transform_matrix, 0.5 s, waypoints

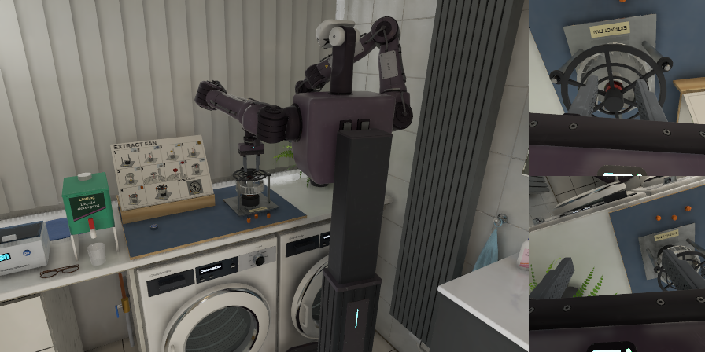R 376 -10 378, 0 0 -100, 0 100 0, 110. L 511 187 216, 0 0 -100, 3 100 0, 46. Base. Camera -973 553 739, 90 -26 -34, -28 -96 0
right matrix: -1.000 0.000 -0.002 0.376 0.000 1.000 -0.002 -0.010 0.002 -0.002 -1.000 0.378; gripper: 0.110
left matrix: -1.000 0.029 0.000 0.511 0.029 1.000 0.004 0.187 0.000 0.004 -1.000 0.216; gripper: 0.046
base: 0.000 0.000 0.000

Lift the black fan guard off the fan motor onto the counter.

right matrix: -1.000 0.000 -0.001 0.376 0.000 1.000 -0.001 -0.010 0.001 -0.001 -1.000 0.378
left matrix: -1.000 0.020 0.004 0.550 0.020 1.000 -0.002 0.186 -0.005 -0.002 -1.000 0.222
